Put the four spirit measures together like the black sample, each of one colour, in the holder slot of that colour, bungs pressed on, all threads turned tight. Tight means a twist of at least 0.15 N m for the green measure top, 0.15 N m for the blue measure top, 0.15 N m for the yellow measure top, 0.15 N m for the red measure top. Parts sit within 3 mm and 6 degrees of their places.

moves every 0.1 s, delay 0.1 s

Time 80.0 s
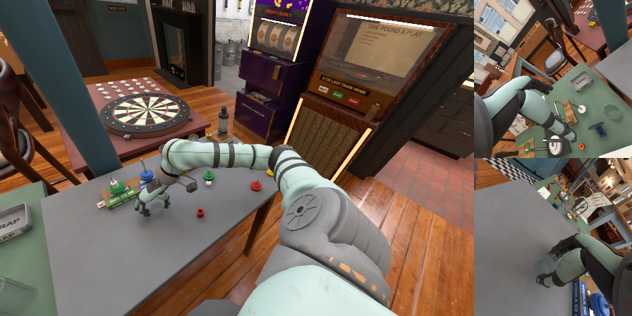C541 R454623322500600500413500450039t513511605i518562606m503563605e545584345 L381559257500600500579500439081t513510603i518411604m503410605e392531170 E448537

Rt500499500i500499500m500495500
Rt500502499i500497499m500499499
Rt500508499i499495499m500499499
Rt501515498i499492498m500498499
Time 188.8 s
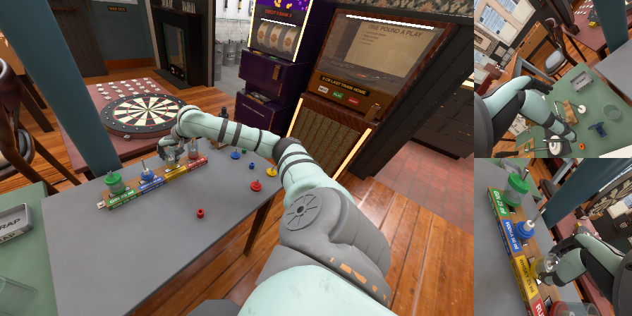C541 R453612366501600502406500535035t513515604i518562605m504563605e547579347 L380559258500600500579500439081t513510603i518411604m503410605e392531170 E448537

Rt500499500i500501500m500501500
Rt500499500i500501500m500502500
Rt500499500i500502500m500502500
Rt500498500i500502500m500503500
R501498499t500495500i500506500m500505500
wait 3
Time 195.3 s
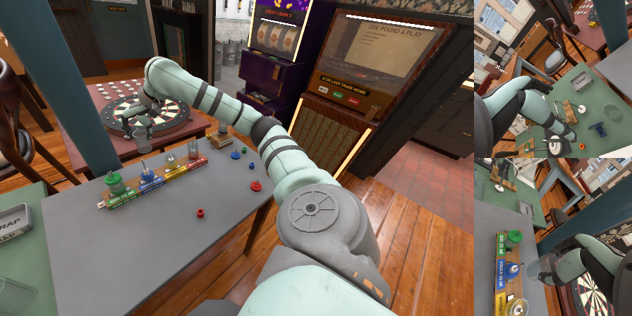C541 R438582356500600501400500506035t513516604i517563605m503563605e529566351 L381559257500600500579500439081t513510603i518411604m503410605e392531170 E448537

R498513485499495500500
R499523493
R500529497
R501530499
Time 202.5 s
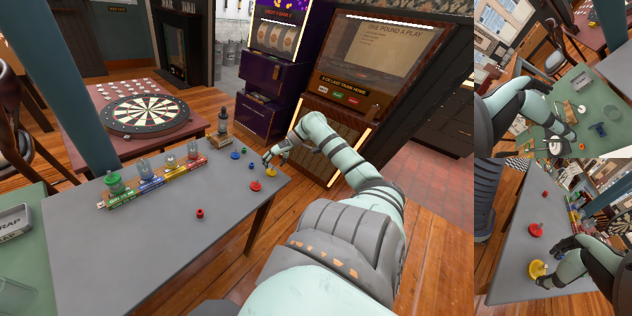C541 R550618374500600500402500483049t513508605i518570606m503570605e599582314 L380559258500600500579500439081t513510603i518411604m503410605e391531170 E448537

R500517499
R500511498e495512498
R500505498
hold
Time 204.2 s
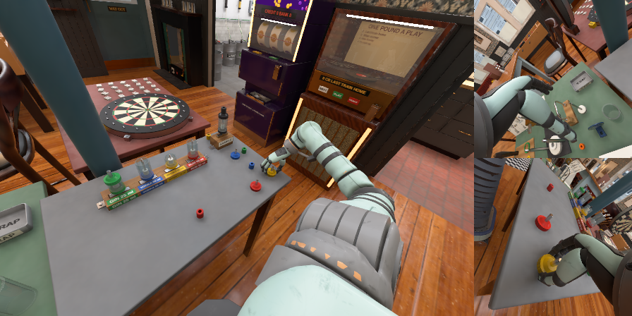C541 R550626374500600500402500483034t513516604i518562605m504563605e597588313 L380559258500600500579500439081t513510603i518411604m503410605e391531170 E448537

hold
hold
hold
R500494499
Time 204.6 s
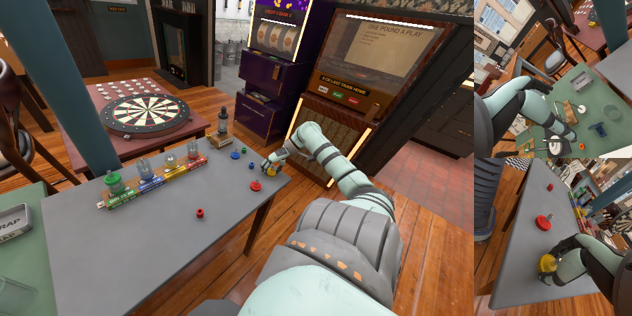C541 R550626374500600500402500483034t513516604i518562605m503562605e596588313 L380559258500600500579500439081t513510603i518411604m503410605e391531170 E448537

R498488498
R491484497500498500500
R481481497500495500500t501513498i500492499
R471480497500493500500i500491498m500494498
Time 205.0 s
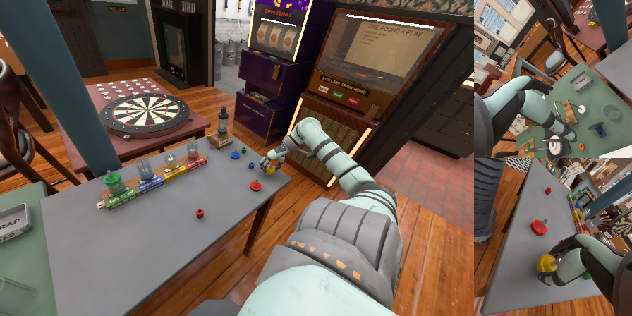C541 R547622374500600500402500480034t513516604i518562605m503562605e597586314 L380559258500600500579500439081t513510603i518411604m503410605e391531170 E448537

R463480496500491500500
R457482495500490500500t501515497
R454482495501490500500t502517497i499491498
R454483495501489501500t502517496
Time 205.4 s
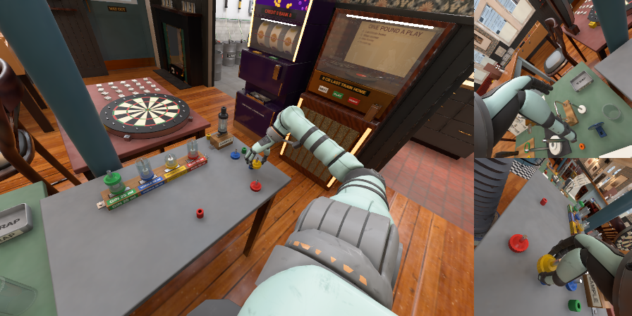C541 R530614372501600500406501467034t513516605i518561605m503562605e592581323 L380559258500600500579500439081t513510603i518411604m503410605e391531170 E448537

R453484495500489501500i499490498
R452484495500489501500e468495526
R452485495500489501500
R452487495500489501500
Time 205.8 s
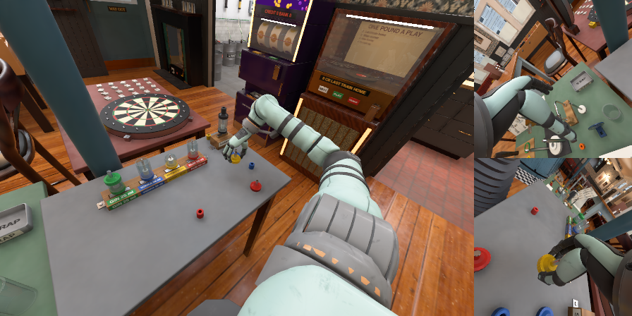C541 R508608371501600500413501451033t513516604i517562605m503562605e581577334 L380559258500600500579500439081t513510603i518411604m503410605e391531170 E448537

R452487495500489501500
R452487495501489501500
R451488495501489501500
R451490494500488501500
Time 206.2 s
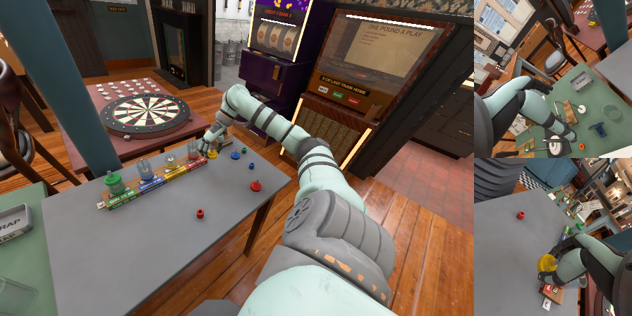C541 R487604369501600500422501437033t514516604i517562605m503562605e563575344 L380559258500600500579500439081t513510603i518411604m503410605e392531170 E448537

R451491494500488501500
R452492495501489501500
R455494495501490501500
R462497495501491501500
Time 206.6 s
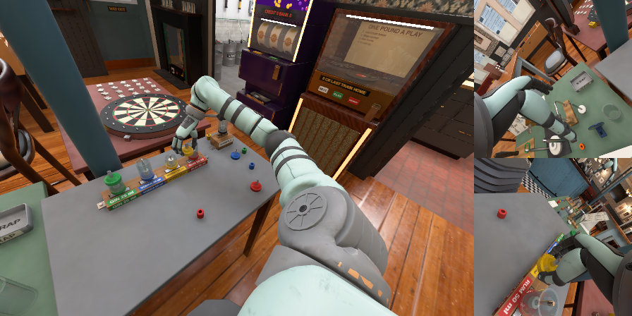C541 R466601367501600500434501425033t514516604i517562605m503562605e541575349 L380559258500600500579500439081t513510603i518411604m503410605e392531170 E448537

R469500495501493501500t500516497i500490498m501494499
R479503496501495501500
R488506497
R495504498500499500500
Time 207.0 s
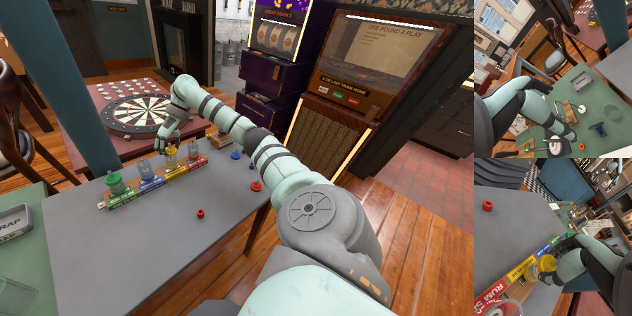C541 R455602366501600500442501419033t513516604i518562605m503562605e526574348 L381559257500600500579500439081t513510603i518411604m503410605e392531170 E448537

hold
hold
R501498499501500501500
R501500500
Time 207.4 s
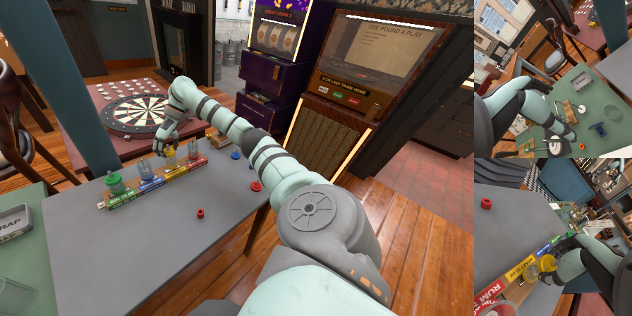C541 R454603366501600500442501418033t513516605i518562605m503562605e523574348 L380559257500600500579500439081t513510603i518411604m503410605e392531170 E448537

R502501500
R502502499
R501503499
R500503499
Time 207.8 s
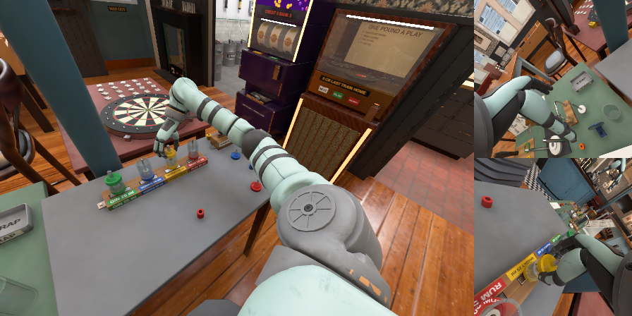C541 R454604366500600501442501418033t513516605i518562605m503562605e524575348 L380559257500600500579500439081t513510603i518411604m503410605e392531170 E448537

R501503499
R501503499
R501502499
hold
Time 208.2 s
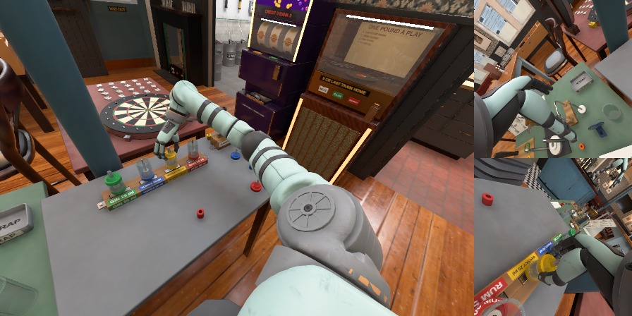C541 R454606366500600501442501418033t513516605i518562605m504562605e524576347 L380559257500600500579500439081t513510603i518411604m503410605e392531170 E448537

hold
hold
R500499499500520500500t502519496i499489498m500493498e513511499
R500499499499540500500t502520495i499488497m500492498
R501499500499546500500t502521495
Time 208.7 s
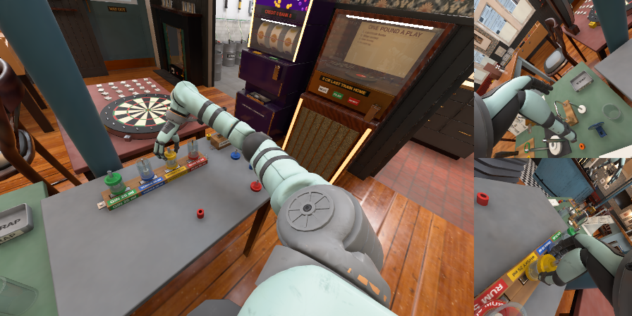C541 R454606366501600501433501426033t513516605i518561605m504562605e527578347 L380559258500600500579500439081t513510603i518411604m503410605e392531170 E448537

R501499500500547501500
R500499499500547501500i499488497e528508497
R500499499500546501500
R500499499500547501500
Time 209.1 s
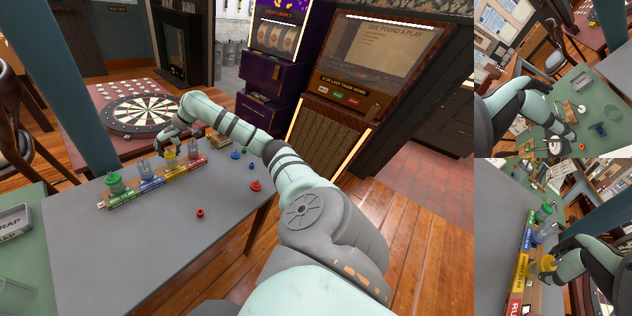C541 R453606366501600500401501488033t513516605i518561605m503562605e541582347 L380559257500600500579500439081t513510603i518411604m503410605e392531170 E448537

R500499499500547501500e505499499
R500499500500546501500
R500499500500546501500
R500499500500546501500
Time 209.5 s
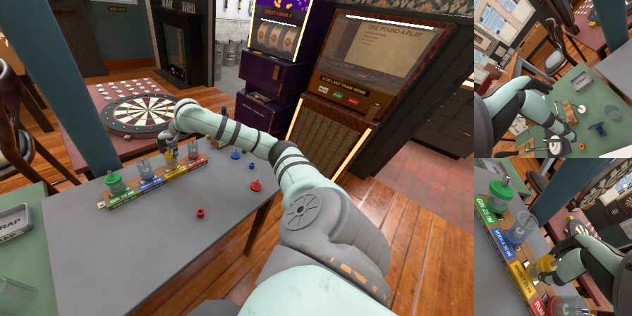C541 R453606367500600499417500556033t513516605i518561605m503562605e544581347 L380559258500600500579500439081t513510603i518411604m503410605e392531170 E448537

R500499500500547501500e470503500
R500499500500547501500
R500499500500543500500
R500499500500526500500
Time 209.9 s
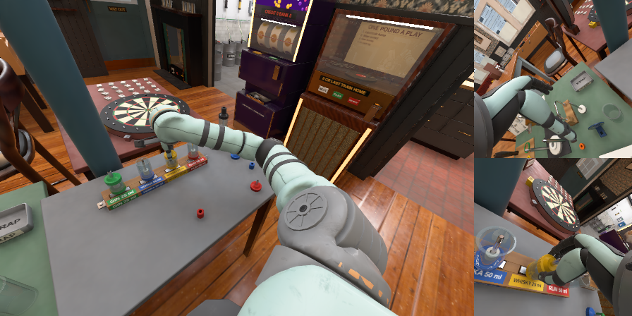C541 R453606367498600500474500597033t513516605i518561605m503562605e533581347 L380559258500600500579500439081t513510603i518411604m503410605e392531170 E448537

R500499500500509500500
hold
R502498499
hold
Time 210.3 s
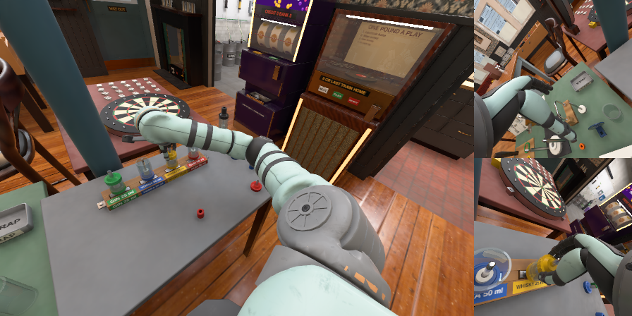C541 R453606367498600500498500600033t513516605i518561605m503562605e528580347 L381559257500600500579500439081t513510603i518411604m503410605e392531170 E448537

Rt502516496i500491498m501494498
R500499499500499500500t500505499i500497499m500498499
R501499499501498500500t500499500i500501500m500501500
R501499499501497500500t500499500i500501500m500501500
